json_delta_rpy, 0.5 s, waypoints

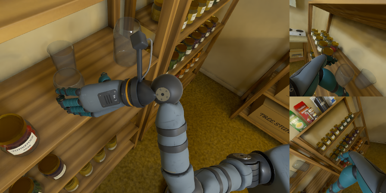R 314 -70 1402, 7 91 -40, 96 -18 -23, 96, tips 15 -12 123, 21 106 124, 4 106 125, -13 107 122, -28 104 102. L 264 671 1344, 71 41 -57, 50 -87 0, 96, tips 15 12 123, 21 -106 124, 4 -106 125, -13 -107 122, -28 -104 102. Camera -26 600 1708, 56 -18 -81, -11 -98 14

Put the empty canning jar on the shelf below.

{"right": {"position": {"x": -0.3, "y": 0.0, "z": 0.0}, "rotation": {"roll": 0.1, "pitch": -0.1, "yaw": 0.0}}, "left": {"position": {"x": -2.3, "y": 23.6, "z": -12.2}, "rotation": {"roll": 0.2, "pitch": -0.2, "yaw": 0.9}}}
